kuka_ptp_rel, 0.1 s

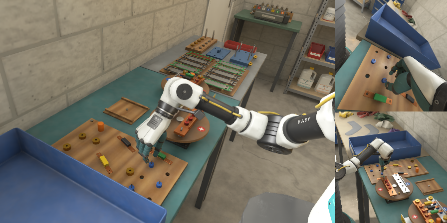R joints 7 41 110 73 -87 -49, 407 -302 43, 0 0 -100, 39 92 0, 12, tips 15 28 124, 15 66 125, 6 43 74, -9 40 66, -22 39 59. Torso joints 396. Base. Camera 252 235 598, 19 -81 -56, -95 -30 12

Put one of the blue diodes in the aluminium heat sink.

PTP_REL {A1 0.07, A2 -0.23, A3 -0.12, A4 -0.20, A5 -0.10, A6 -0.09}
GRIP(11.5)
